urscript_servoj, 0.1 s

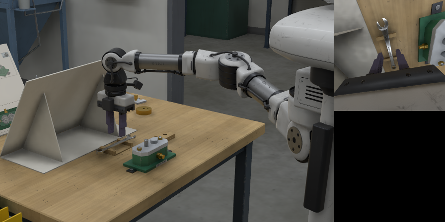R joints 23 102 -99 59 -75 88 113, 894 72 62, 0 1 -100, -98 -21 0, 36. Torso joints 597. Base. Camera -402 1027 683, 70 -63 -33, -67 -74 0
servoj([0.4047, 1.7751, -1.7268, 1.0289, -1.3060, 1.5421, 1.9668])
rq_move(172)
set_torso([0.597])
set_base([0.000, 0.000, 0.0000])

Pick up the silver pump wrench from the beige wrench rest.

servoj([0.4070, 1.7644, -1.7334, 1.0365, -1.3157, 1.5255, 1.9680])
